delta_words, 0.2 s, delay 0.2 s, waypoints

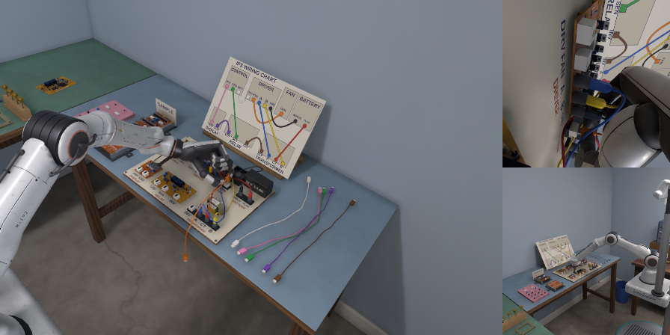R 13 856 878, 71 45 -54, 61 -3 79, 0, tips 22 55 153, 25 82 158, 9 64 89, -15 61 79, -32 60 72. Base. Camera 1719, 7 66 74, 99 -11 0

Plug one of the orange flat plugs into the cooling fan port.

R down 2 tipaway 0 open 1t503495501i500501498m500498511r500497511l501497507 B499501500
